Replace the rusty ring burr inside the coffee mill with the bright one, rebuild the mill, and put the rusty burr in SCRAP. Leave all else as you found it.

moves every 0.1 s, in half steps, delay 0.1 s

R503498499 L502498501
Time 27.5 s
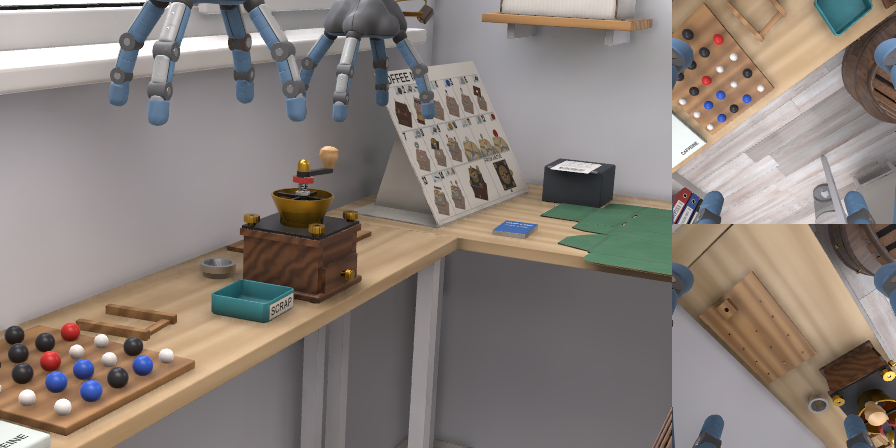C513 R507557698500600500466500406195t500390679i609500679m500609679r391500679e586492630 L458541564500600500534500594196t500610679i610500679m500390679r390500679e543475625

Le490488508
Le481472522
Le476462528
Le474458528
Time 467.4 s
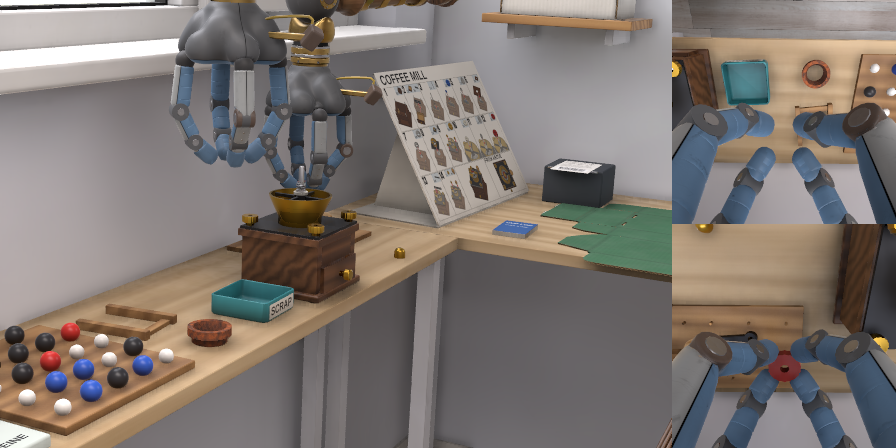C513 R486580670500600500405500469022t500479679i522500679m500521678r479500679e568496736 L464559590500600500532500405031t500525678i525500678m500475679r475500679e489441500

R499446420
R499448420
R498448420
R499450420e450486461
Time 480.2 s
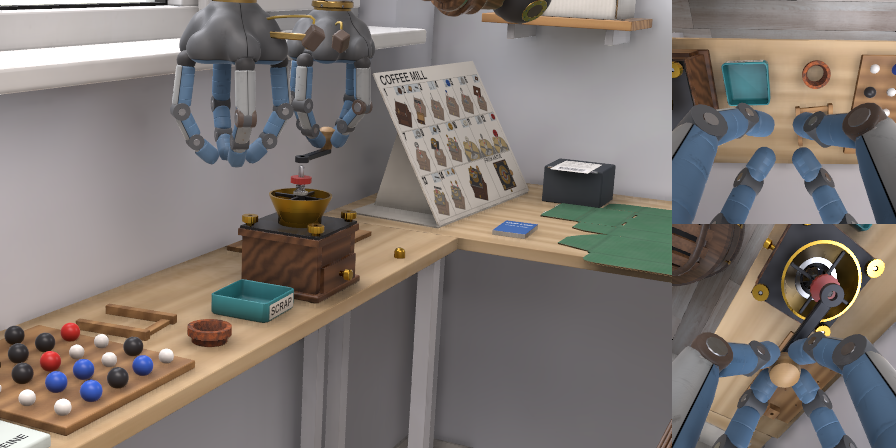C513 R493564655500600500422499562020t500481678i520500678m501521678r480500678e572509722 L464559590500600500532500405031t500525678i525500678m500475679r475500679e489441500

R503510499i471501482m498473484r528498483
R504504502
R504500502
hold
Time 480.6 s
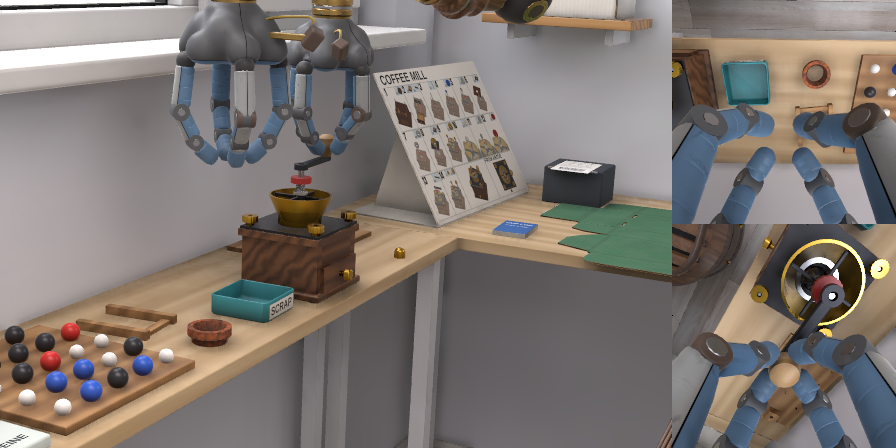C513 R494566655500600500422500562020t500481678i520500678m500521678r480500678e573510721 L464559590500600500532500405031t500525678i525500678m500475679r475500679e489441500

hold
R502502501
R502508501
R504510502
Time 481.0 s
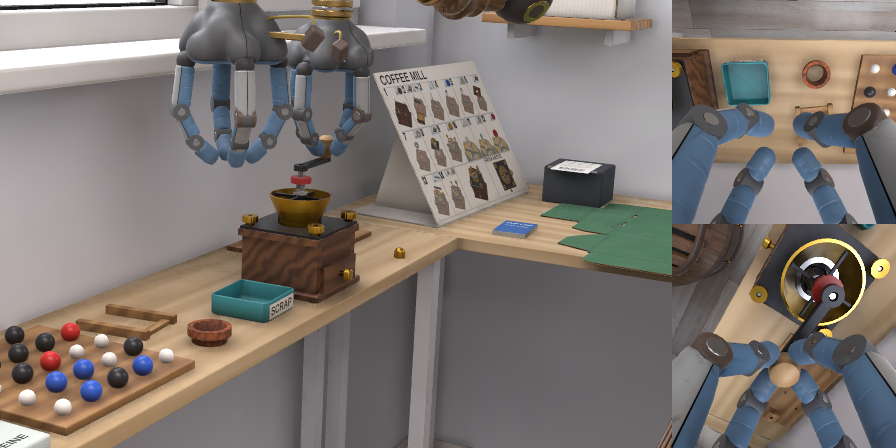C513 R493567655500600500421500562020t500481678i519500678m500521678r480500678e573510721 L464559590500600500532500405031t500525678i525500678m500475679r475500679e489441500

R504508502
R504504502
hold
hold
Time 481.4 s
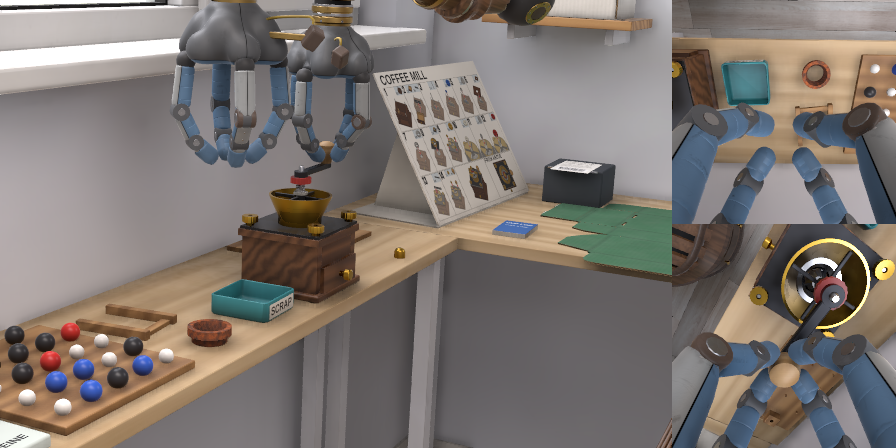C513 R494568655500600500422500562020t500481678i520500679m500521678r480500679e574511721 L464559590500600500532500405031t500525678i525500678m500475679r475500679e489441500

R502498501t500514492i478501487m499479488r522499488
Rt500505497i492500496m499493496r508500496
Rt500499500i501500500m500501500r499500500
Rt500499500i501500500m500501500r499500500
Rt500498500i501500500m500501500r499500500
Rt500498499i502500499m500502499r498500499
Rt500494499i506500499m500505499r494500499
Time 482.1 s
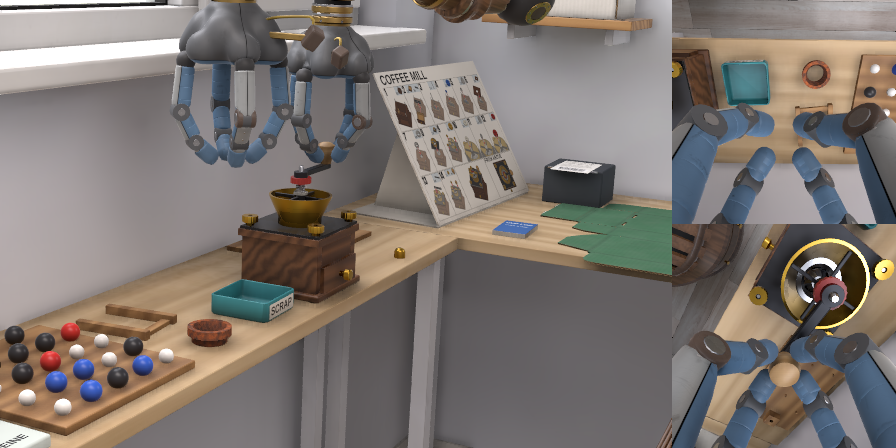C513 R493568655500600500422499562025t500478678i522500679m500523679r478500679e574511721 L464559590500600500532500405031t500525678i525500678m500475679r475500679e489441500

Rt500491500i511500499m500510500r489500499
Rt500492501i509500500m500508501r492500500
Rm500505501
Ri502500501
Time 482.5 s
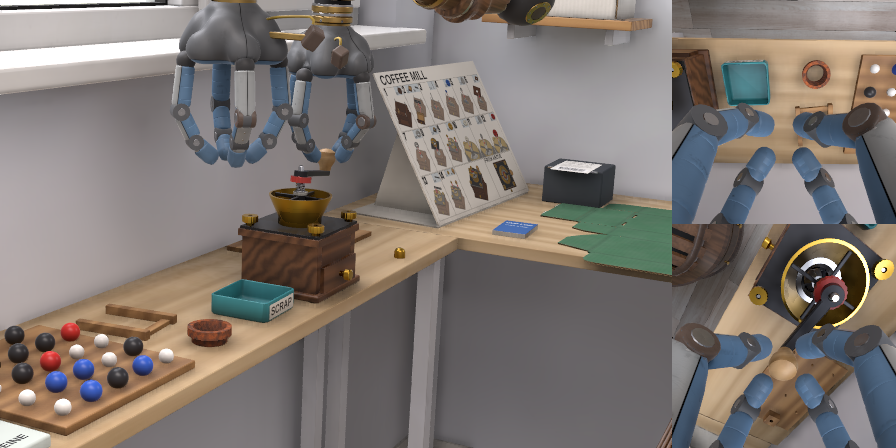C513 R493568655500600500422500562043t500469678i532500678m500532678r469500678e574511721 L464559590500600500532500405031t500525678i525500678m500475679r475500679e489441500

hold
hold
R504480502
R504462502
R502456501e478482510
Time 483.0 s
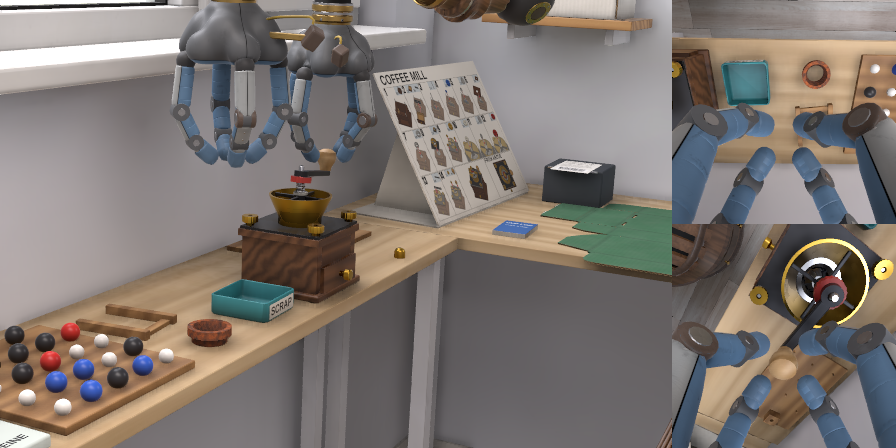C513 R494564655499600500422499562043t500469679i532500679m500532678r469500678e573510721 L464559590500600500532500405031t500525678i525500678m500475679r475500679e489441500

R505458503500496500500t500502500i497500500m500498500r502500500e475472521
R522466519501476498500t500505500i495500500m500496500r504500500e488462545
R539482536499458497500i495500500e502450572
R551512548498452499500t500505500i495500500m500496500r504500500e525460575
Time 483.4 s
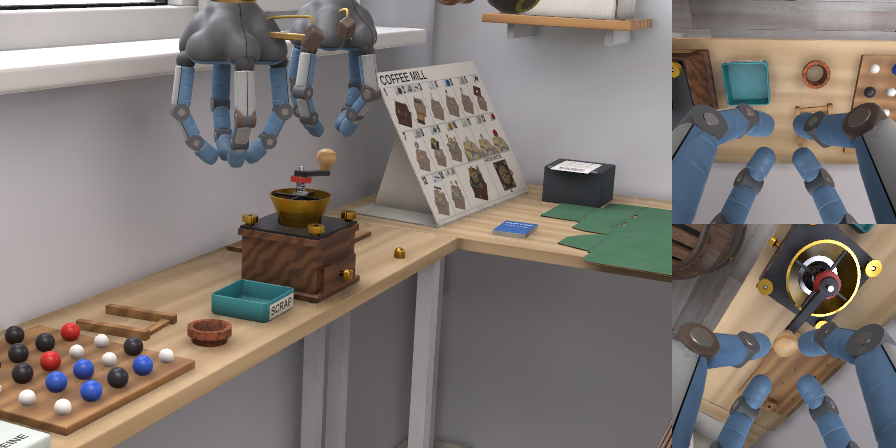C513 R498557658500600501412499548037t500473679i529500679m500529679r471500678e571502731 L464559590500600500532500405031t500525678i525500678m500475679r475500679e489441500

R557540553498454499500i496500500m500496500r504500500e547480561
R558556551499458497500t500502499i496500498m500497499r503500499e554490549
R552560549501462498500t500508496i487500493m500487494r512500494e551490543
R550564545501464498500t500501500i498500499m500499500r501500500e547488537
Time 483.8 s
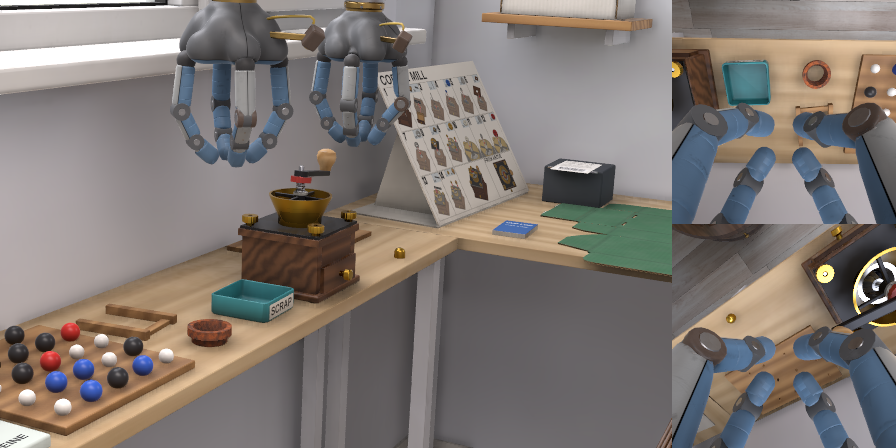C513 R508567668500600500402500520030t500476678i524500678m500525678r475500678e583499744 L464559590500600500532500405031t500525678i525500678m500475679r475500679e489441500

R548566544500464500500t500506497i491500496m500491496r509500496e547492531
R547568542498466499500t500510494i485500492m500486492r514500492e550502521
R544570538499466497500t500497502i505500503m500503503r497500503
R539572534500468500500t500498501i502500501m500501501r499500501
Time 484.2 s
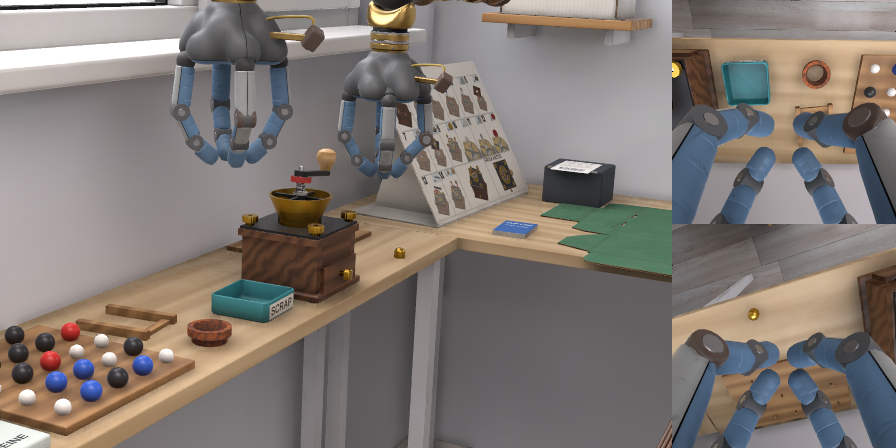C513 R519585679500600500401500488008t500485674i512499672m500513672r487500672e594498750 L464559590500600500532500405031t500525678i525500678m500475679r475500679e489441500

R534572531500470500500t500491506i513501507m500511507r488500507
R525564523500474500500t500496502m500506503
R516550512500480500500i506500503
R507528503500490500500
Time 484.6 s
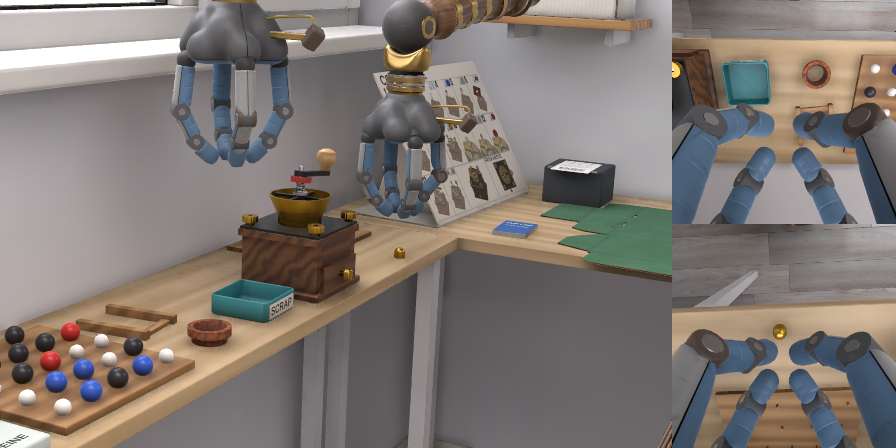C513 R525599684500600500405500469027t500477679i524500679m500523679r476500679e597497752 L464559590500600500532500405031t500525678i525500678m500475679r475500679e489441500

Rt500499500
R502498501m500501500
hold
R502502501
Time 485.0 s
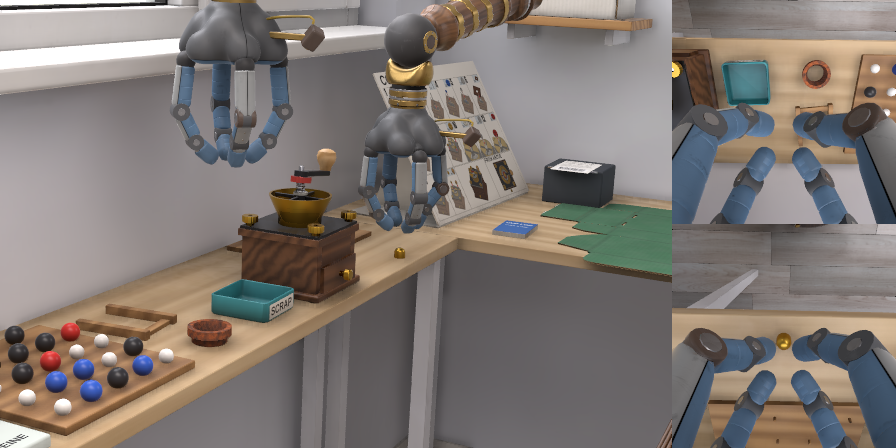C513 R525600684500600500405500468028t500476679i524500679m500524679r476500679e597497752 L464559590500600500532500405031t500525678i525500678m500475679r475500679e489441500

R500518500
R500536500
R502538501
R502532501
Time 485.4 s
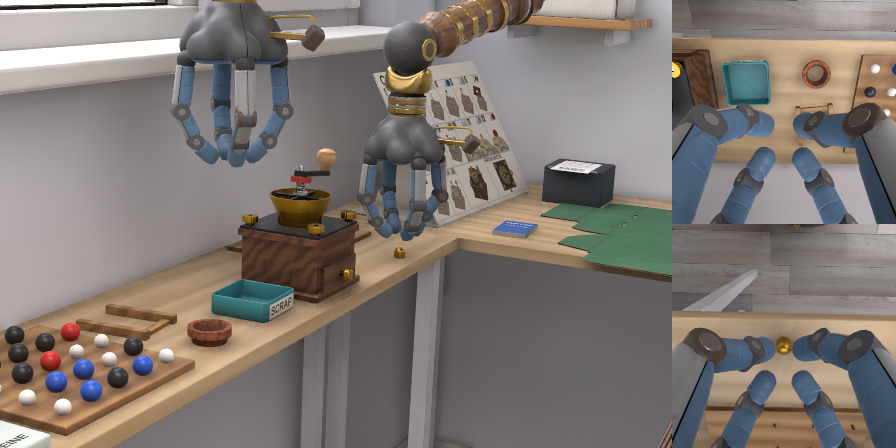C513 R524607684501600500405500468029t500476679i524500679m500524679r476500679e597499750 L464559590500600500532500405031t500525678i525500678m500475679r475500679e489441500

R503528499
R504524500
R503514499
R502504501
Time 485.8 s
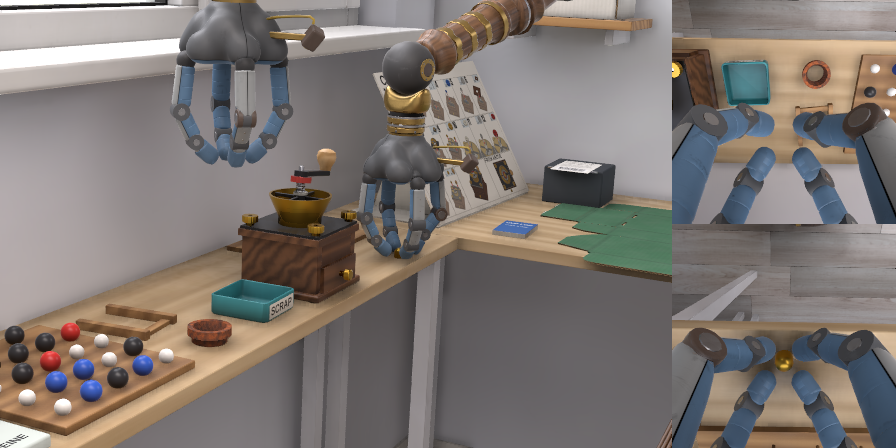C513 R525612684500600500405500468029t500476679i524500679m500524679r476500679e597501748 L464559590500600500532500405031t500525678i525500678m500475679r475500679e489441500

hold
Rr500501500
Rt500502500i498500500m500498500r503501500
Rt500504500i495500500m500496500r505501500
Rt500504500m500495500
Rt500504500i495500500m500495500r505500500
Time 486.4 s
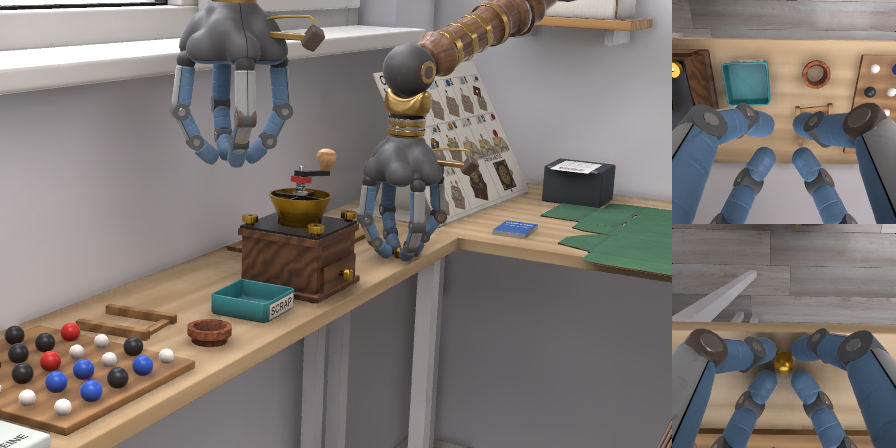C513 R525612684500600500405500468024t500478679i522500679m500522679r479500679e597501748 L464559590500600500532500405031t500525678i525500678m500475679r475500679e489441500

Rt500504500i495500500m500495500r505500500
Rt500504500i495500500m500495500r505500500
Rt500505500i495500500m500495500r505500500
Rt500500499i499500499m500499499r501500499
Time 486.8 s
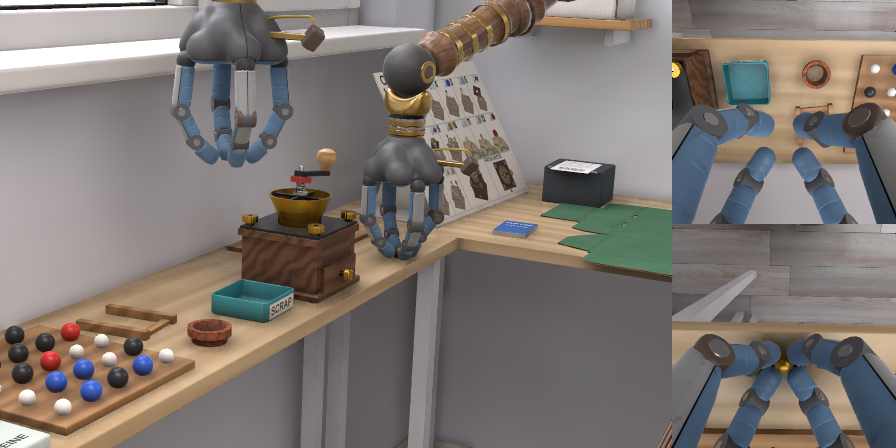C513 R525612684500600500405500468015t500482679i517500679m500517679r483500679e597501748 L464559590500600500532500405031t500525678i525500678m500475679r475500679e489441500

Rt500503498i494500497m500495497r506500497
Rt500505496i490500494m500491494r510500494
Ri491500495r509500495
hold
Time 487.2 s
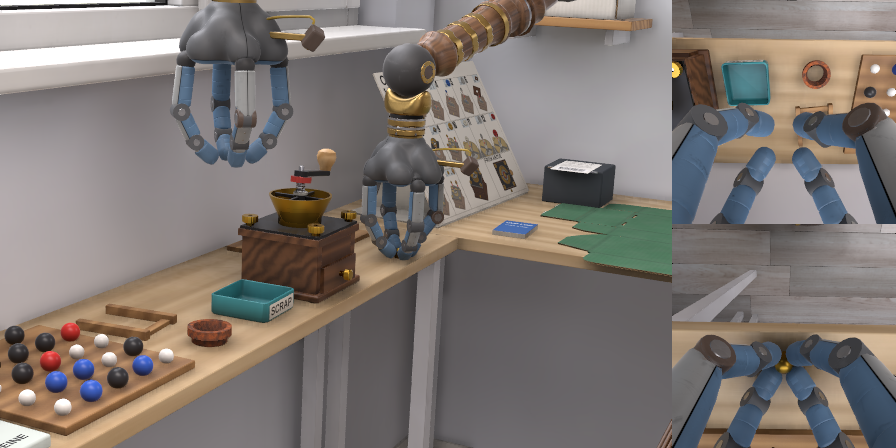C513 R525612684500600500405500468013t500483678i516500679m500516678r484500678e597501748 L464559590500600500532500405031t500525678i525500678m500475679r475500679e489441500

hold
R502476501
R502450501e496480518
R500432500e494474523
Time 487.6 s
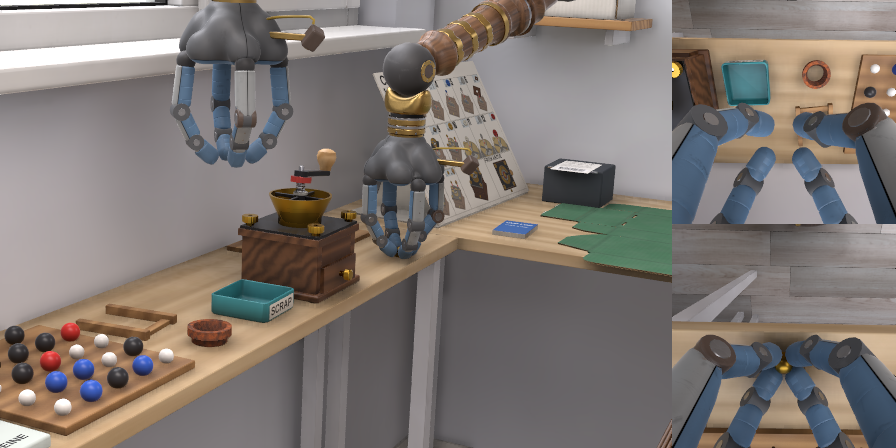C513 R524608684500600500405500468013t500483678i516500678m500516678r484500678e597499750 L464559590500600500532500405031t500525678i525500678m500475679r475500679e489441500

R500424496e493474521
R495414491e488474516
R489408486e481476513
R483410479e468480507
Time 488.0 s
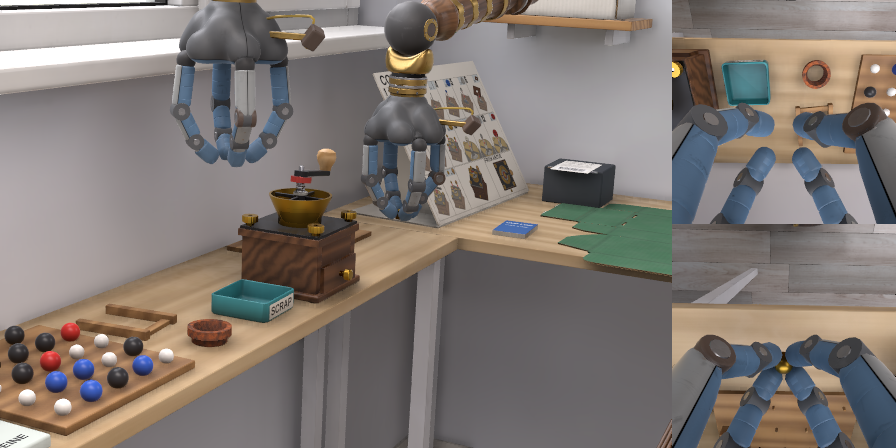C513 R523588682500600500405500468013t500483678i516500678m500516678r484500678e595493754 L464559590500600500532500405031t500525678i525500678m500475679r475500679e489441500

R478412472e458482500
R468418463e447486491
R461426456m500493497e439490480
R456436447e430494470 L503498499500498500500
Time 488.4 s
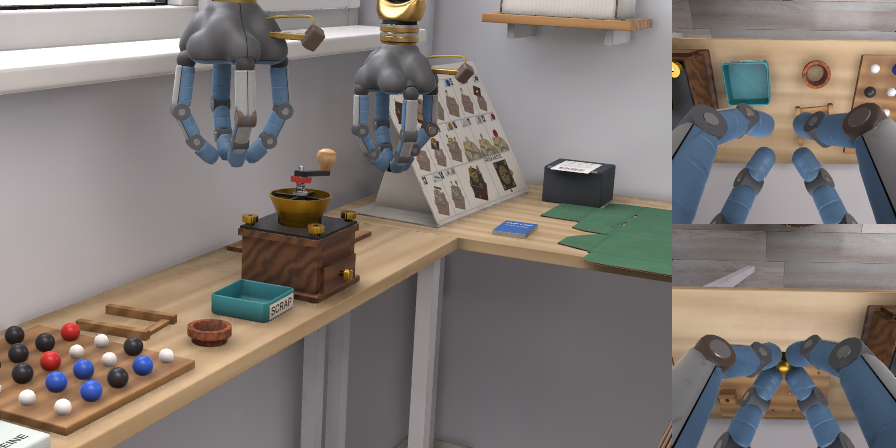C513 R516570674500600500405500468013t500483678i516500678m500516678r484500678e584490753 L464559590500600500532500405031t500525678i525500678m500475679r475500679e489441500

R451444440e423494462
R446456435e420496454 L502498501500500500500
R443466432e421496448 L502498501
R442476431e423494442
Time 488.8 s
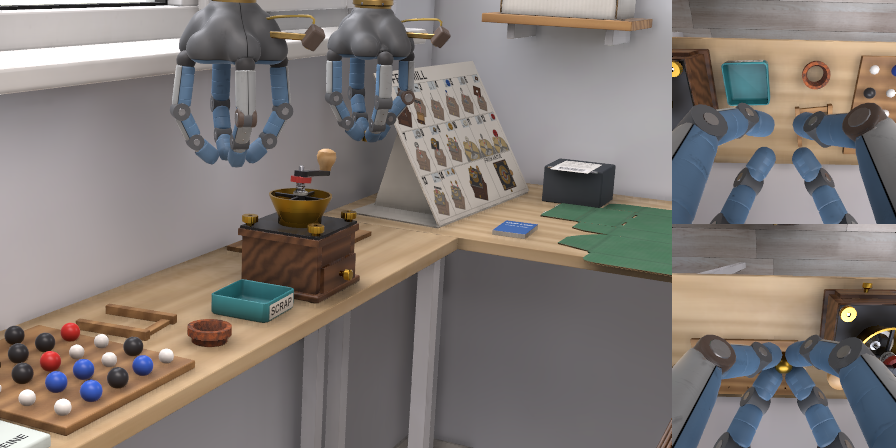C513 R504560660501600500405501468013t500483678i516500678m500516678r484500678e567489743 L464559590500600500532500405031t500525678i525500678m500475679r475500679e489441500

R440484430e427494440
R440494430e430494437
R443500432e436492437
R454502443
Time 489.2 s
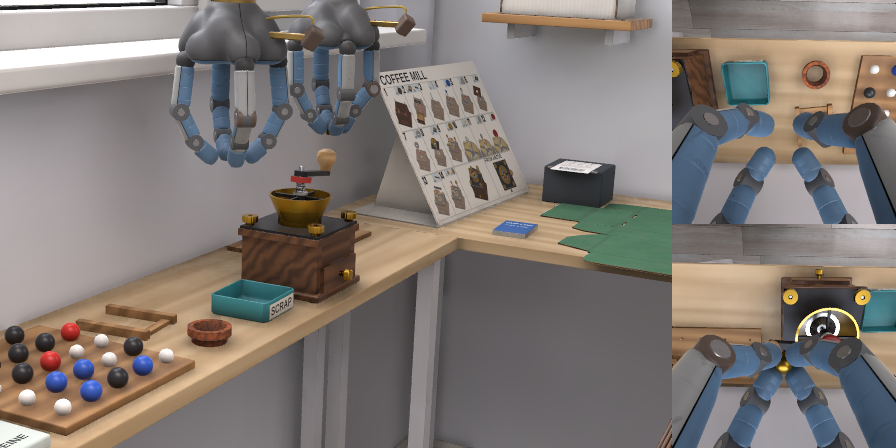C513 R492558646501600500405501468013t500483678i516500678m500516678r484500678e551487728 L464559590500600500532500405031t500525678i525500678m500475679r475500679e489441500

R464504459
R481504480
R497500497
hold
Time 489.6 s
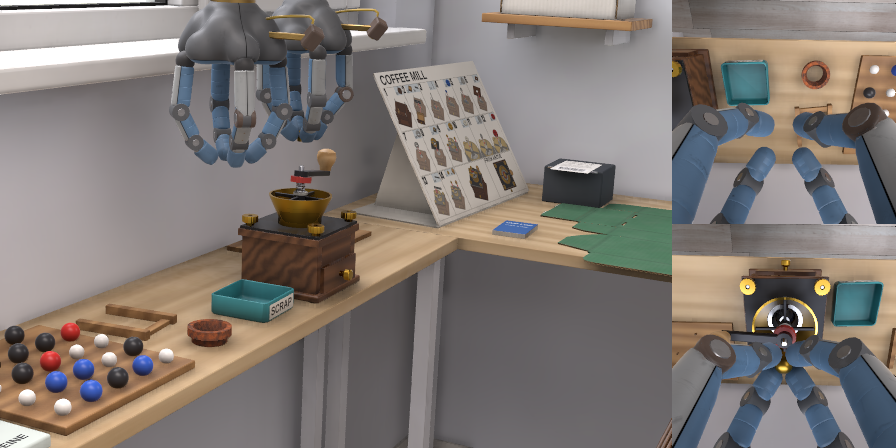C513 R485559638501600500405501468013t500483678i516500678m500516678r484500678e546487722 L464559590500600500532500405031t500525678i525500678m500475679r475500679e489441500

hold
hold
hold
R500516500
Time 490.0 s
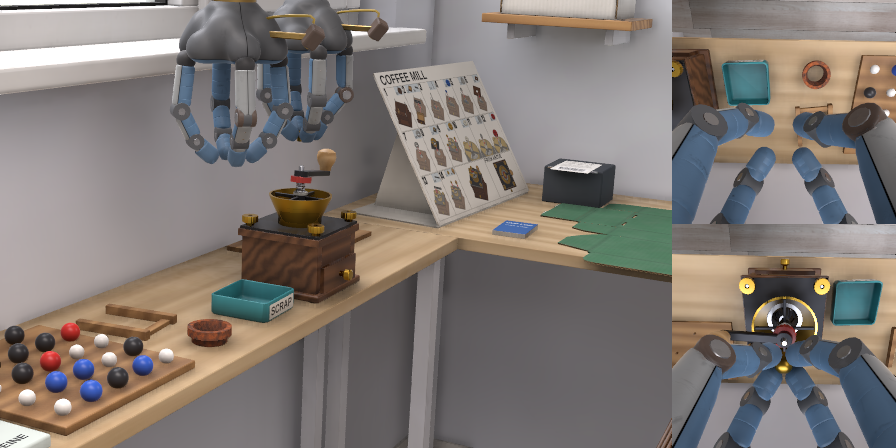C513 R485559638500600500405500468013t500483678i516500678m500516678r484500678e547487722 L464559590500600500532500405031t500525678i525500678m500475679r475500679e489441500

R500532500
R502532501
R503522503
R503516503
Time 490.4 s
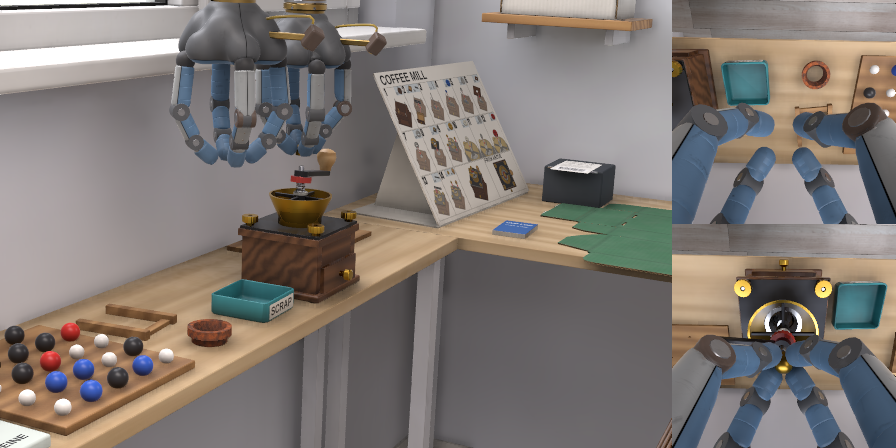C513 R485565638501600500405501468013t500483678i516500678m500516678r484500678e548489721 L464559590500600500532500405031t500525678i525500678m500475679r475500679e489441500

R504514502
R503514499e497500497
R503514499
R504508502
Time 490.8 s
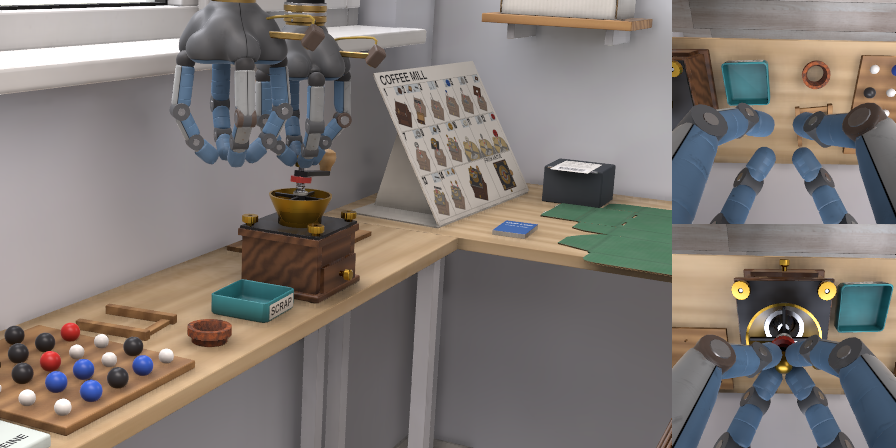C513 R485569638500600500405500468013t500483678i516500678m500516678r484500678e548490720 L464559590500600500532500405031t500525678i525500678m500475679r475500679e489441500

hold
hold
hold
Rt500502499i496500498m500496498r504500498
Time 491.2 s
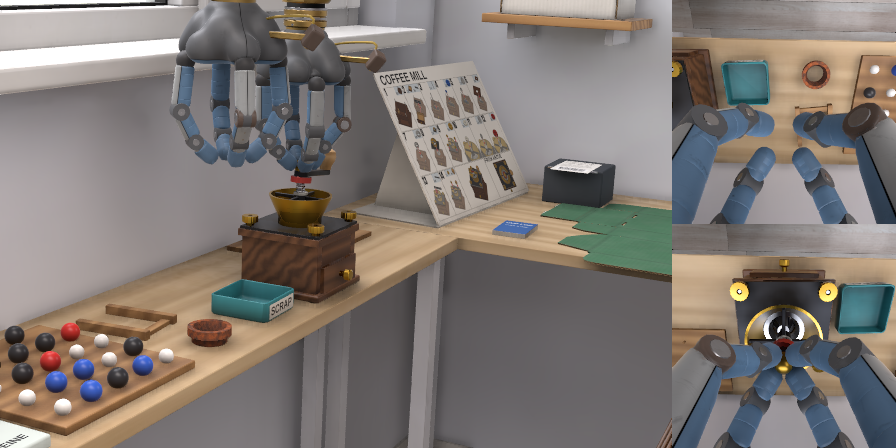C513 R485569638500600500405500468013t500483678i516500678m500516678r484500678e548490720 L464559590500600500532500405031t500525678i525500678m500475679r475500679e489441500

Rt500499500i499500500m500499500r501500500
Ri501500500m500501500r499500500
Rt500498500i502500500m500502500r498500500
hold
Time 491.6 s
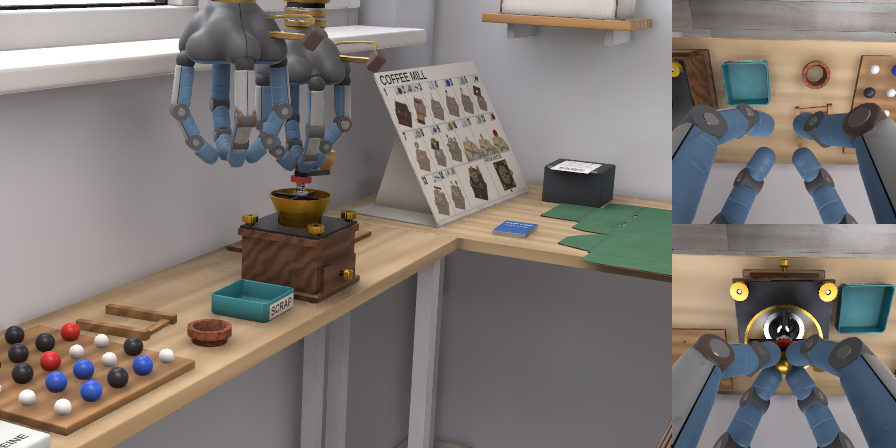C513 R485569638500600500405500468015t500482678i517499679m500517679r483500679e548490720 L464559590500600500532500405031t500525678i525500678m500475679r475500679e489441500

hold
R502494501
R502486501t500501500i501500500m500501500r499500500
R502482501t500500501m500502500
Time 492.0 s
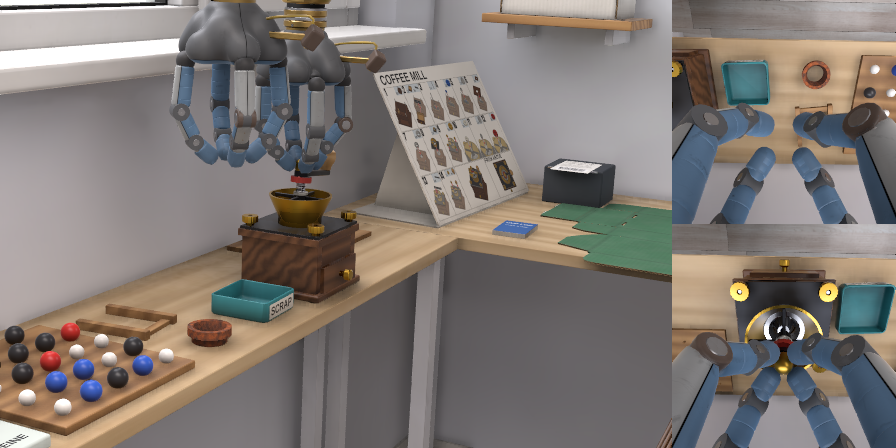C513 R485569638500600500405500468017t500481678i519499679m500518679r482500679e548490721 L464559590500600500532500405031t500525678i525500678m500475679r475500679e489441500

R504482502r498500500
R504486502t500499500i501500500
Rt500499500
Rm500501500
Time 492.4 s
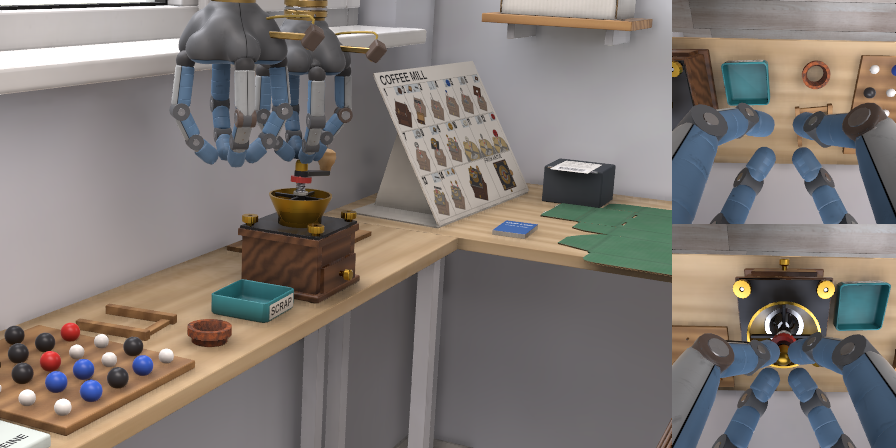C513 R485566638500600500405500468020t500480679i520499679m500520679r480500679e548489721 L464559590500600500532500405031t500525678i525500678m500475679r475500679e489441500

R502498501t500503500i498501500m500498500r502500500
Rt500505500i495501500m500496500r505500500
hold
Rt500505500i495500500m500495500r505500500
Rt500505500i495500500m500495500r505500500
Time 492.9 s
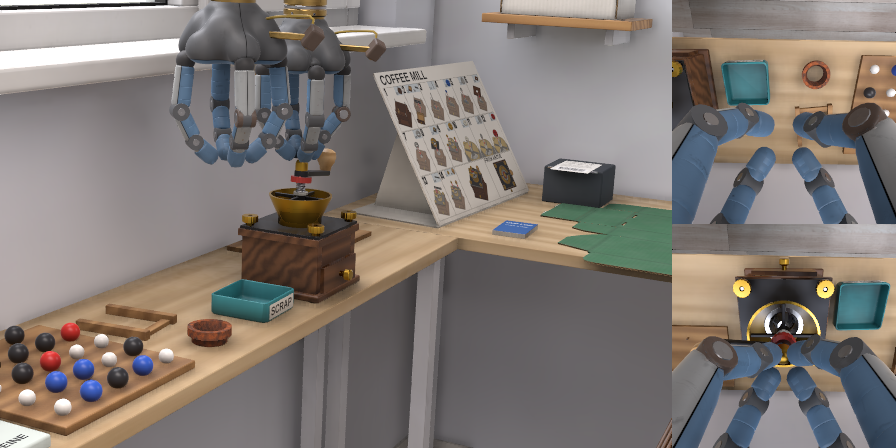C513 R485565638500600500405500468011t500485679i515500679m500516679r484500679e548489721 L464559590500600500532500405031t500525678i525500678m500475679r475500679e489441500

Rt500505500i495500500m500495500r505500500
Rt500505500i495500500m500495500r505500500
Rt500505500i494500500m500494500r506500500
Rt500506499i493500499m500494499r507500499
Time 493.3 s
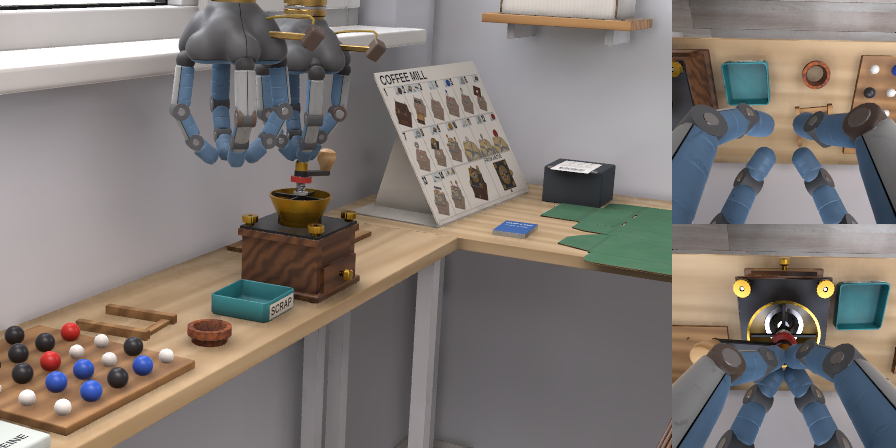C513 R485565638500600500405500468004t500489680i513500680m500513680r487500680e548489721 L464559590500600500532500405031t500525678i525500678m500475679r475500679e489441500

R504504502t500504498i494499497m500495497r506500497
R504510502t500507496i490499495m500491495r509500495
R502514501t500509495i487499493m500488493r513500493
R502518501
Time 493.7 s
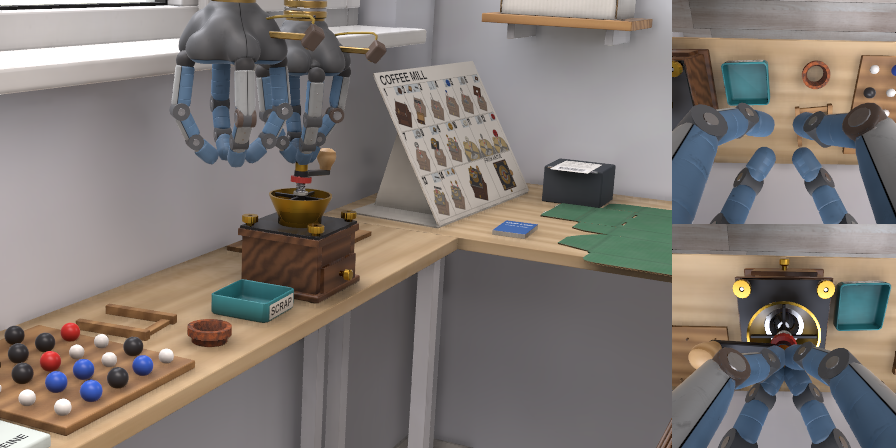C513 R485566638500600500405500468002t500490680i511501681m500512680r488501680e548490721 L464559590500600500532500405031t500525678i525500678m500475679r475500679e489441500

R504524502t500509496m500488494
R504528502
R504532502
R504534502
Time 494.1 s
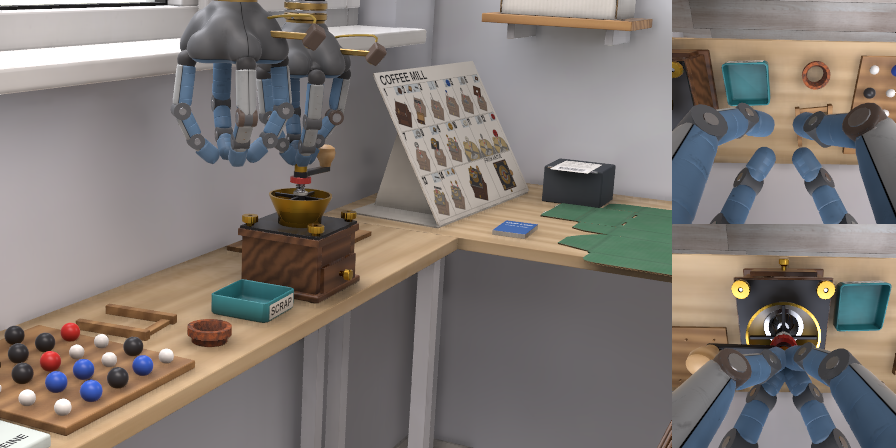C513 R485567638500600500405500468001t500492680i511502681m500512680r489501681e548490720 L464559590500600500532500405031t500525678i525500678m500475679r475500679e489441501

hold
hold
R504524502
R504514502t500507496i488498494r512499494e498500499
R504506502t500502497i494498495m500494495r506499495e497496501
